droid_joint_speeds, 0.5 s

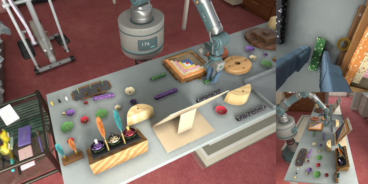R joints -21 55 82 -2 44 -77, 634 209 21, 0 0 -100, -99 -16 0, 27. Torso joints 161. Base. Camera 1384 -395 860, -67 15 -73, 27 96 -5

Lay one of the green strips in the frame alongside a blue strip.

[0.00, 0.01, 0.01, -0.02, -0.04, 0.02, 0.86, 0.000, 0.000, 0.000, 0.000]
